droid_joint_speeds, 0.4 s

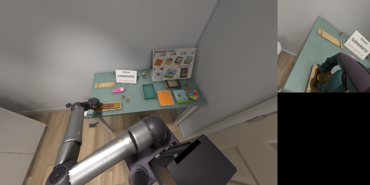R joints -87 84 -71 98 61 40 44, 504 235 42, 0 0 -100, 79 -62 0, 24, tips 13 27 124, 24 66 125, 5 66 126, -10 43 56, -22 42 51. Torso joints 715. Base. Head -32 56. Camera 2 118 789, 47 -30 -83, -53 -85 0

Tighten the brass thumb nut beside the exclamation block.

[0.00, 0.00, 0.00, 0.00, 0.00, 0.00, 0.00, 0.64, 0.000, -0.008, 0.000, 0.000, 0.007, 0.000, 0.003, 0.007, -0.001, 0.000, -0.006, 0.012, 0.001, -0.004, 0.017, 0.000, 0.000, 0.000, 0.000, 0.00, 0.00]
